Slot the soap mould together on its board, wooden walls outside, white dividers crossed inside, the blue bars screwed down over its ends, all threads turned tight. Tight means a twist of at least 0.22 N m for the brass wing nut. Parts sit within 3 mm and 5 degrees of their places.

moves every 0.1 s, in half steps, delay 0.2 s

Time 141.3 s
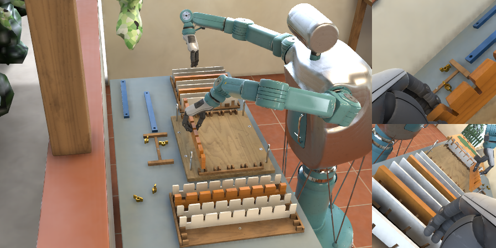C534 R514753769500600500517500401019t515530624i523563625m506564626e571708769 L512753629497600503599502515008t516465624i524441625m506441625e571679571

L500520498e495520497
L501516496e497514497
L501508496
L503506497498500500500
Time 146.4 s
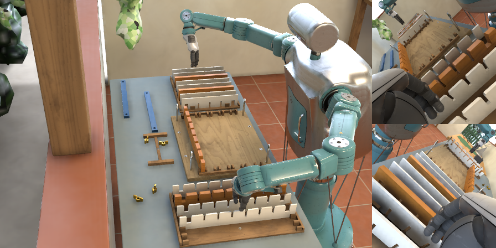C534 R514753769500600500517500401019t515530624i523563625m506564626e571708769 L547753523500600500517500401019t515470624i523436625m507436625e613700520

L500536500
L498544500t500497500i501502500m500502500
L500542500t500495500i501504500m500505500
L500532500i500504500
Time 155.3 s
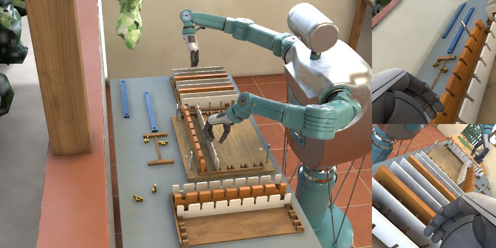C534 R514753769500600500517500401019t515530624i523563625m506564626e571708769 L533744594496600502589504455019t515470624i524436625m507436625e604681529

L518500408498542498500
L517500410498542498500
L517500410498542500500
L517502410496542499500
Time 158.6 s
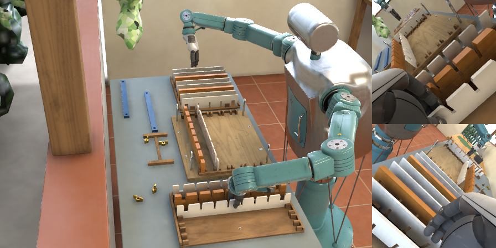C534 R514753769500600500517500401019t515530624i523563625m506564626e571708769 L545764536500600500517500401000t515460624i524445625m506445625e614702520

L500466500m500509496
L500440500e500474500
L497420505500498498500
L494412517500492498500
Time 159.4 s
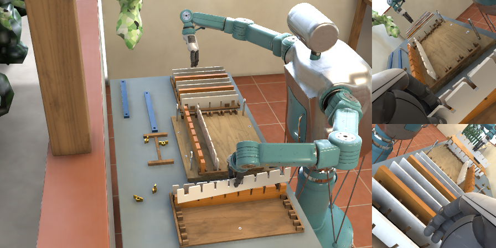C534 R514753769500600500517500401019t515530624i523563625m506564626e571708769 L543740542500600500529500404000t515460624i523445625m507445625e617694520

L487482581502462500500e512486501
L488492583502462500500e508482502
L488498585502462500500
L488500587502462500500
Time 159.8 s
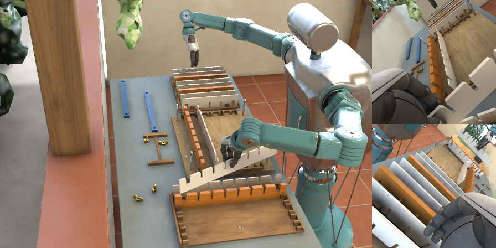C534 R514753769500600500517500401019t515530624i523563625m506564626e571708769 L541736558501600500554500416000t515460624i523445625m507445625e619691520

L488500587502460500500
L488500587502460500500e478464516
L490500586502460498500e468456524
L494498587502462498500e463454529
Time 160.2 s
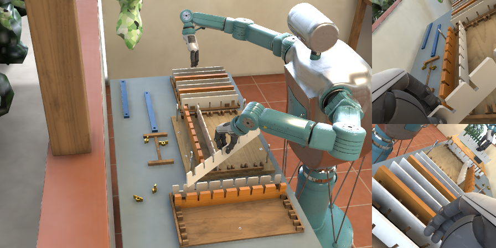C534 R514753769500600500517500401019t515530624i523563625m506564626e571708769 L538736577501600501575500434000t515460624i523445625m507445625e615685522

L498500587502462500500e456456536
L500500588502460500500e449462540
L502500588502460500500
L502500588502460500500
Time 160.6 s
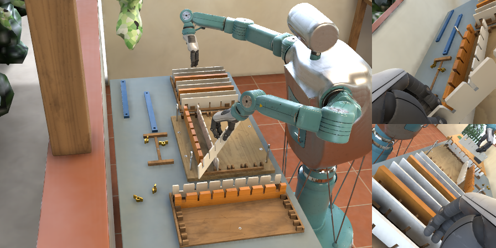C534 R514753769500600500517500401019t515530624i523563625m506564626e571708769 L537736593501600501589500454000t515460624i523445625m507445625e609678527

L502498586502460500500
L504498587502460500500
L504500587502460500500e441460596
L502504586502462500500e445464605
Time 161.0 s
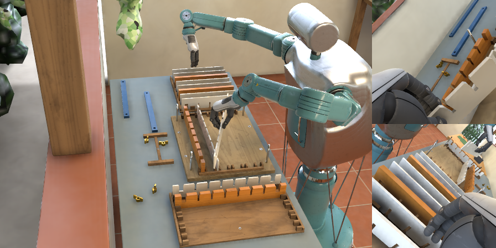C534 R514753769500600500517500401019t515530624i523563625m506564626e571708769 L537736614500600502599500485000t515460624i523445625m507445625e592668545

L503512580502464500500e450478602
L504528568502470500500e454496592
L504546548502478500500e461510569
L503562525502488500500e466526546
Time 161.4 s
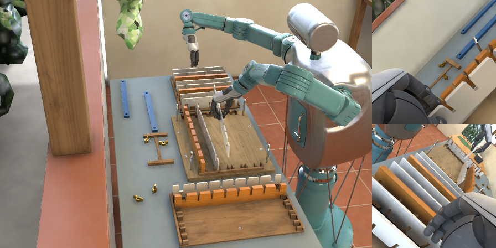C534 R514753769500600500517500401019t515530624i523563625m506564626e571708769 L538738629499600503600500508000t515460624i523445625m507445625e584663561

L502562509502494500500e473530523
L502548502e478532508
L500526500e486524497
L500510500e492516498
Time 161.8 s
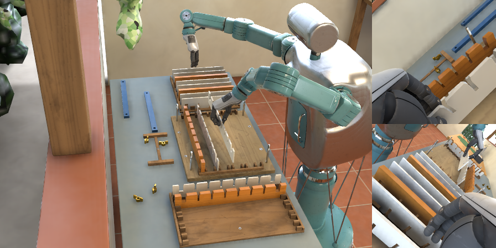C534 R514753769500600500517500401019t515530624i523563625m506564626e571708769 L538751634499600504599500517000t515460624i523445625m507445625e575669572

L500502500e498504498
hold
hold
L500502500496502501500
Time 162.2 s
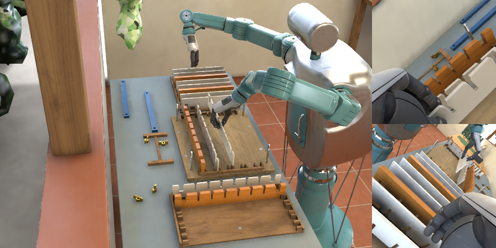C534 R514753769500600500517500401019t515530624i523563625m506564626e571708769 L538752634499600504599501517000t515460624i523445625m507445625e574670572

L500508500493504503500
L500514500493504505500
L502518500495502503500e489520506
L502522500496502501500e486528499
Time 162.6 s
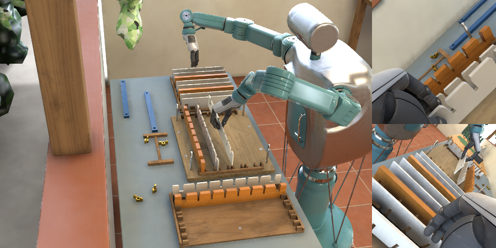C534 R514753769500600500517500401019t515530624i523563625m506564626e571708769 L538754634497600500599503515000t515460624i523445625m507445625e574671574

L500524500e486530497
L500520498500500500500e489528494
L501514496e491524492
L501510494e495524487
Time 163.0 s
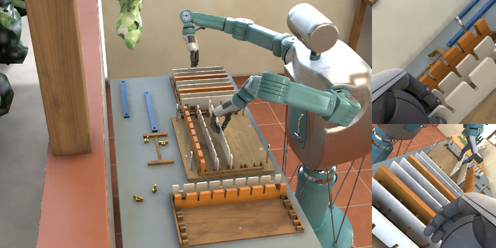C534 R514753769500600500517500401019t515530624i523563625m506564626e571708769 L538758634497600498599504514000t515460624i523445625m507445625e571675574

L501508496498500500500e494522489
L500506498496500499500
L500510500494500499500
L500510502t500484494i499508497m499509495
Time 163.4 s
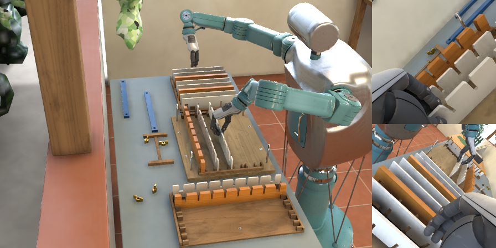C534 R514753769500600500517500401019t515530624i523563625m506564626e571708769 L539760633497600497599503514000t516460624i523445625m507445625e570681572

L500506502
hold
hold
Lt500488496i499506498m499507497
Lt500496499i499502500m500502499
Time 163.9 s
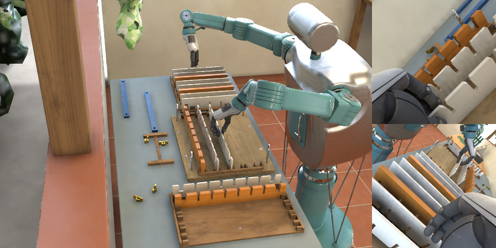C534 R514753769500600500517500401019t515530624i523563625m506564626e571708769 L538761633497600496599503514000t515460624i524445625m507446625e569682573

Lt500501500i500499500m500499500
Lt500501500i500499500m500499500
Lt500501500i500498500m500498500
L500498500t500502500i500497500m500498500
L500484500t500506500i500494500m500494500
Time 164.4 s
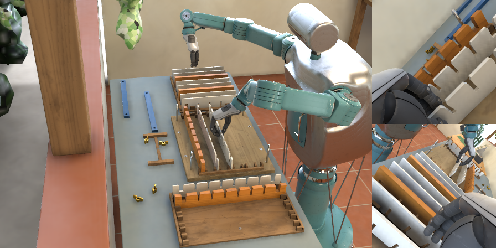C534 R514753769500600500517500401019t515530624i523563625m506564626e571708769 L538761633497600496599503514003t515462625i524443625m507444625e569682573

L500468498t500502500i500498500m500498500
L500450490500506500500t500506500i500494500m500494500
L500438480500514500500t500509500i500492500m499492500
L502442462500524500500i500493500e542462435
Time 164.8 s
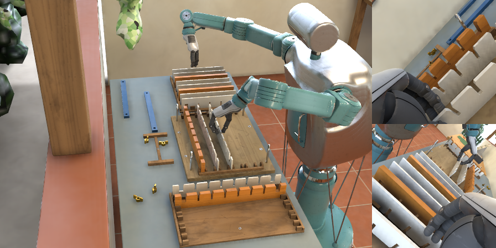C534 R514753769500600500517500401019t515530624i523563625m506564626e571708769 L539757633497600496599503514011t515466625i524439625m507440625e570680572

L503454446500530500500
L504470431500536498500
L504484423500540498500
L503494419500540498500
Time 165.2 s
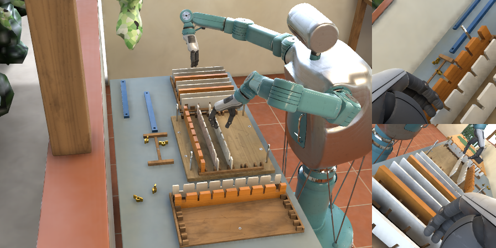C534 R514753769500600500517500401019t515530624i523563625m506564626e571708769 L539746624496600496600504495027t515474625i524432625m506432625e578673559

L503498419500540498500e579522408
L503500417500540498500
L505500417500540498500
L503502417500540498500
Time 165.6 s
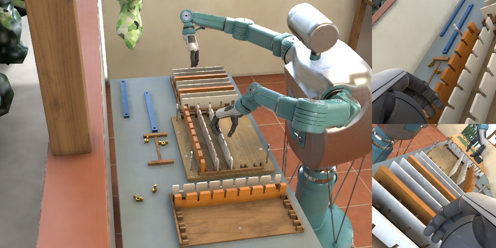C534 R514753769500600500517500401019t515530624i523563625m506564626e571708769 L540744607497600498594502466028t515475625i524432625m506432625e593677538

L501500416500540498500
L503500417500542500500
L503500417498542500500
L503500419498542498500
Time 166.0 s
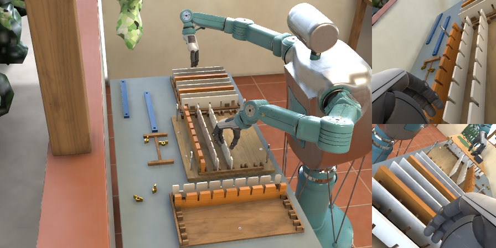C534 R514753769500600500517500401019t515530624i523563625m506564626e571708769 L541744589498600500581502441028t515475625i524432625m506432625e609685525

L503500419498542498500e523524488
L503502419498542498500e516516493
L505504419498542500500e505512497
L504510423500542500500
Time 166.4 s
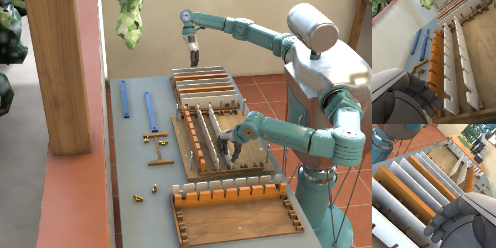C534 R514753769500600500517500401019t515530624i523563625m506564626e571708769 L542745570499600500556501417028t515475625i524432625m506432625e618693520

L503518427500540498500
L503530435498538498500
L501534445498534500500
L500528459498526500500
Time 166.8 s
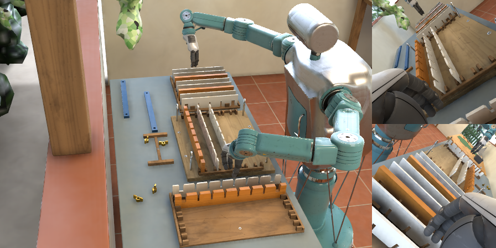C534 R514753769500600500517500401019t515530624i523563625m506564626e571708769 L543747556499600501533501406028t515475625i524432625m506432625e618695519

L501518474498516500500
L501510488498508500500
hold
hold
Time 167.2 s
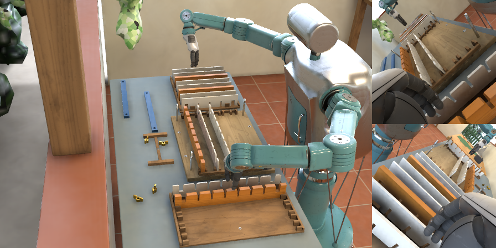C534 R514753769500600500517500401019t515530624i523563625m506564626e571708769 L543753548500600501517501401028t515475625i524432625m506432625e613698521

L500500500
hold
L500504500
L500514498
L500528498
L500542500
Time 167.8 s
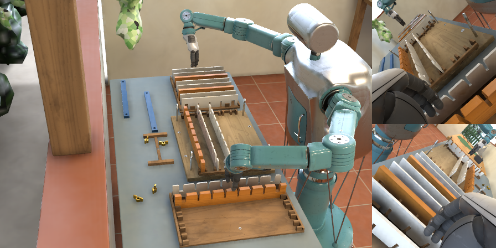C534 R514753769500600500517500401019t515530624i523563625m506564626e571708769 L543753548500600500517500401028t515475625i524432625m506432625e613698521

L500546500t500493500i500505500m500505500
L500538500e491504502
L498524500t500493500i500505500m500505500e493500503
Lt500494500i500506500m500506500
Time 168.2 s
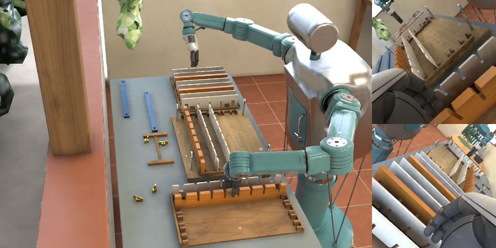C534 R514753769500600500517500401019t515530624i523563625m506564626e571708769 L543761548500600500517500401026t515474625i524433625m506433626e612701521

L500502500t500495500i500505500m500505500
Lt500494500i499506500m500506500
Lt500495498i499502499m500502499
Lt501488496i499505498m500505497
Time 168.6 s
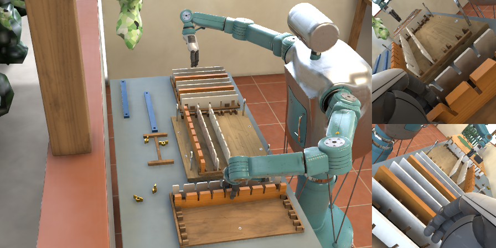C534 R514753769500600500517500401019t515530624i523563625m506564626e571708769 L543764548500600500517500401012t515466625i524440626m506440626e612700521

Lt502480492i498509496m500509495
Lt502478491i498510496m499510495
Li498511496m499511495
hold
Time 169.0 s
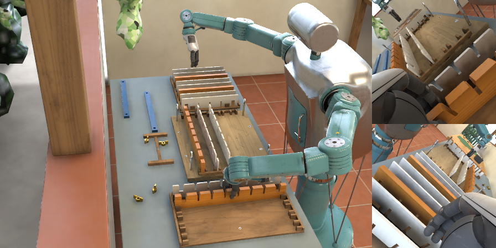C534 R514753769500600500517500401019t515530624i523563625m506564626e571708769 L543764548500600500517500401009t515464624i524441625m507440625e612701521

hold
L500490500
L500476500
L500452500
L500428502
